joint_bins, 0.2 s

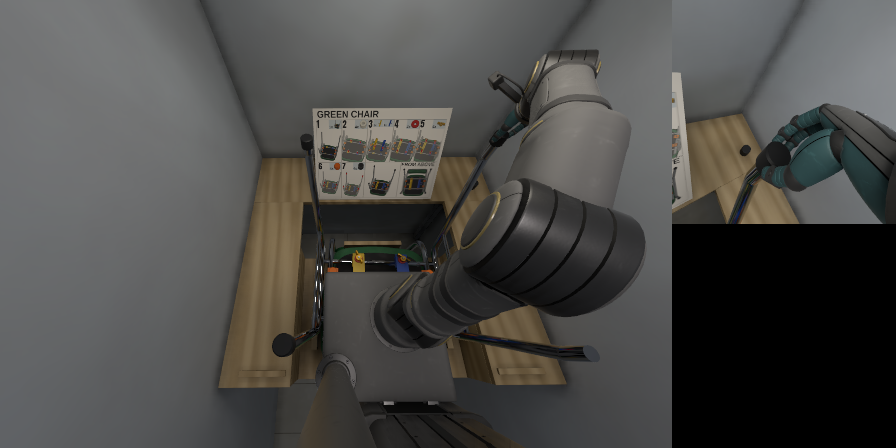R joints 47 -5 16 104 -12 43 39, 439 -234 467, 17 8 -98, 49 -87 1, 24, tips 13 20 105, 21 57 105, 5 57 105. Torso joints 502. Base. Head 0 62. Camera 8 159 835, 47 0 -88, 0 -100 0

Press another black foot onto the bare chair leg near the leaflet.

128 128 128 130 127 126 129 28 128 128 128 128 128 128 128 128 128 128 128 128 128 128 128
